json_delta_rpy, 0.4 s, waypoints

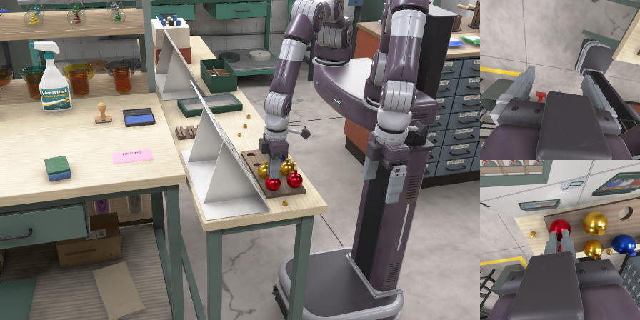R 373 142 70, 0 0 -100, 0 -100 0, 11. L 239 500 225, 0 0 -100, 0 -100 0, 94. Base. Camera 834 1357 841, -24 -84 -49, -96 27 2

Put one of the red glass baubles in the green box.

{"right": {"position": {"x": 0.1, "y": 0.4, "z": 40.6}, "rotation": {"roll": 0.1, "pitch": -0.1, "yaw": 0.0}, "grip": 0.10}, "left": {"position": {"x": 0.0, "y": -0.1, "z": 0.0}}, "base": {"forward": -0.1, "left": -0.1, "turn_left": 0.0}}
